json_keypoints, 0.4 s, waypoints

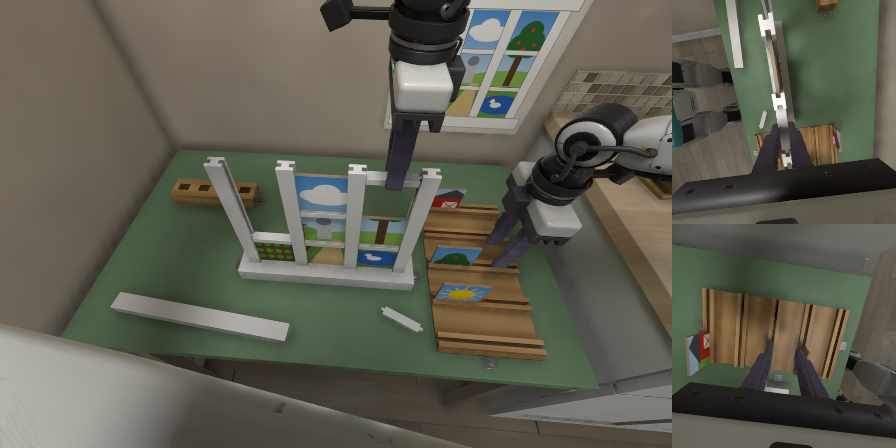R 494 -219 869, 0 0 -100, -99 -15 0, 40. L 460 4 1048, 0 -1 -100, 99 15 0, 17. Base. Head 13 53. Camera 142 17 1339, 59 14 -80, 22 -97 0
{"right": {"points": [493.6, -218.2, 988.9, 523.1, -214.2, 868.9, 464.0, -222.9, 869.0]}, "left": {"points": [459.5, 4.2, 1168.1, 477.8, 6.2, 1048.1, 441.5, 0.9, 1048.1]}, "base": [0.0, 0.0, 0.000], "head": [0.227, 0.926]}

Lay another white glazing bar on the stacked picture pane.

{"right": {"points": [493.1, -218.9, 988.7, 522.6, -214.3, 868.7, 463.6, -223.5, 868.7]}, "left": {"points": [460.2, 3.1, 1094.1, 484.7, 7.3, 974.0, 434.6, -0.2, 974.2]}, "head": [0.225, 0.926]}
